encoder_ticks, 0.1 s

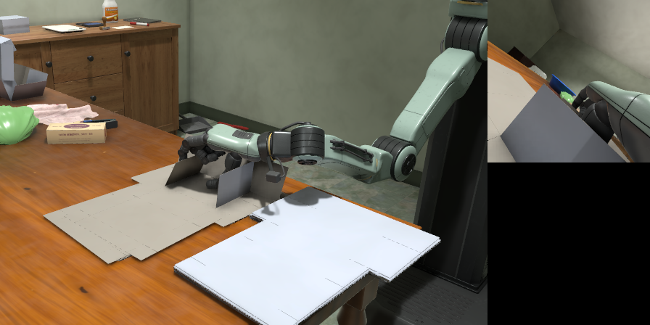R joints 8 41 73 -64 -69 53, 807 -299 811, 21 -61 -76, 35 -68 64, 41, tips 19 15 142, 20 98 143, 8 53 90, -13 48 80. Torso joints 367. Camera 1558 488 1281, -70 -61 -38, -67 74 4
2135,2519,2880,1318,1263,2647,41,19,15,142,20,98,143,8,53,90,-13,48,80,367

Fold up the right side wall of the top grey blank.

2155,2489,2974,1457,1269,2541,41,19,15,142,20,97,143,8,53,90,-14,48,80,367
